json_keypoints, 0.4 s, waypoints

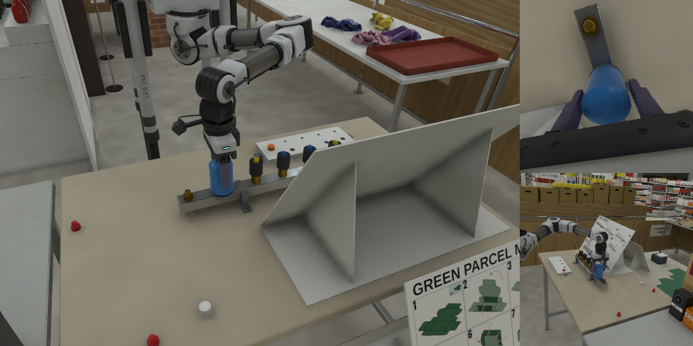R 726 -66 949, 0 0 -100, -100 3 0, 66. Base. Camera 1413 -265 1482, -73 32 -60, 39 92 2
{"arm": {"points": [725.9, -66.5, 1069.3, 768.8, -67.2, 949.3, 683.2, -64.9, 949.3]}, "base": [0.0, 0.0, 0.000]}

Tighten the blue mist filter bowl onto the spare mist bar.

{"arm": {"points": [725.7, -66.3, 1069.3, 759.1, -66.1, 949.3, 692.5, -65.6, 949.3]}}
